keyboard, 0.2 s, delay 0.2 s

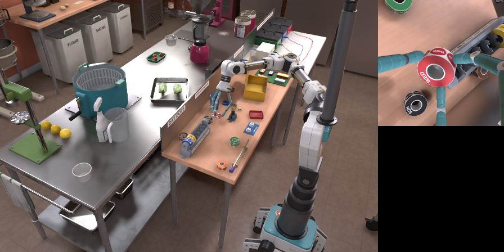R 183 1165 1573, -21 89 -40, -97 -22 2, 53, tips 0 -36 199, 22 13 199, -33 19 199. Base. Camera 1318, 1 63 78, 100 -1 0

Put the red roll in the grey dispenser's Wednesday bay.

> a28 s23 k7 j4 x15
